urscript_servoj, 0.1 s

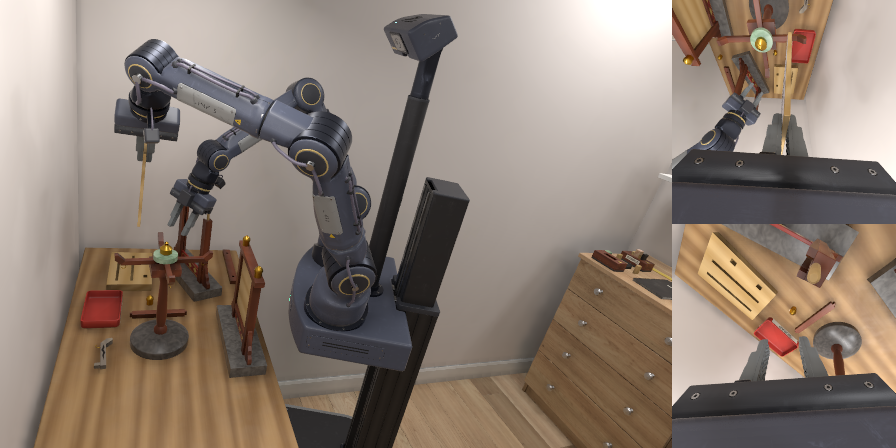R joints -21 37 4 98 -35 39 -23, 516 -28 235, 30 12 -95, -90 35 -24, 37. L joints 16 20 29 62 -4 87 -62, 525 211 502, 21 -46 -86, 93 36 3, 5. Torso joints 570. Base. Camera 169 1124 817, -6 -92 -39, -98 -2 20
servoj([-0.3670, 0.6450, 0.0724, 1.7124, -0.6049, 0.6722, -0.4039]) # right
rq_move(169) # right
servoj([0.2782, 0.3551, 0.4991, 1.0770, -0.0711, 1.5159, -1.0835]) # left
rq_move(243) # left
set_torso([0.570])
set_base([0.000, 0.000, 0.0000])

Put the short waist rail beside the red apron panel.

servoj([-0.4394, 0.7409, -0.0238, 1.7556, -0.5969, 0.5267, -0.1302]) # right
servoj([0.2790, 0.3547, 0.4993, 1.0770, -0.0699, 1.5157, -1.0841]) # left
rq_move(255) # left
set_base([0.000, 0.000, 0.0001])
